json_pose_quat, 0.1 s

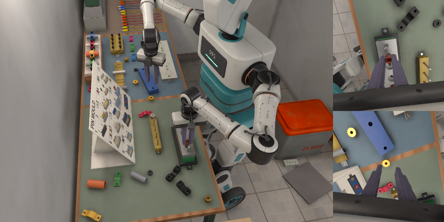R 350 -199 125, 0 1 -100, -72 69 1, 34. L 359 202 107, 0 0 -100, 96 -26 0, 17. Base. Camera 761 867 1110, -29 -62 -73, -91 42 0
{"right": {"position": [0.350, -0.199, 0.125], "rotation": [0.001, -0.393, 0.920, 0.004], "gripper": 0.034}, "left": {"position": [0.359, 0.202, 0.107], "rotation": [0.001, 0.795, 0.607, 0.000], "gripper": 0.017}, "base": [0.000, 0.000, 0.000]}

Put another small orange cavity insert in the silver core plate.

{"right": {"position": [0.354, -0.250, 0.117], "rotation": [0.000, -0.357, 0.934, -0.001]}, "left": {"position": [0.359, 0.202, 0.104], "rotation": [0.000, 0.795, 0.606, 0.000], "gripper": 0.000}}
